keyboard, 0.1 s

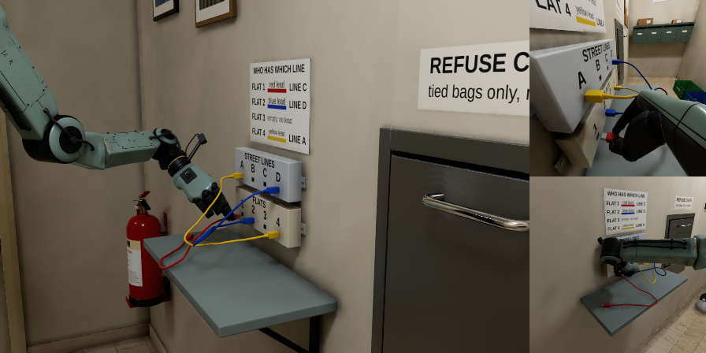R -97 335 1307, 57 80 19, 30 2 -95, 2, tips 17 41 149, 21 71 151, 8 54 75, -13 52 67. Camera 434, 0 18 98, 100 0 0

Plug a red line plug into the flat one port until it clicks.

> x2
